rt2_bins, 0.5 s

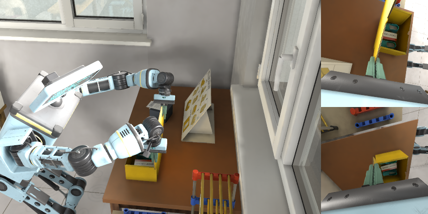R 654 -183 205, 0 17 -99, -100 0 0, 2. L 657 171 190, -1 -49 -87, -100 -1 1, 2. Base. Camera 816 -1330 1253, -10 83 -55, 99 11 -1

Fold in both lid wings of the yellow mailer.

0 109 132 127 130 123 59 254 106 122 127 126 122 197 255 128 128 128
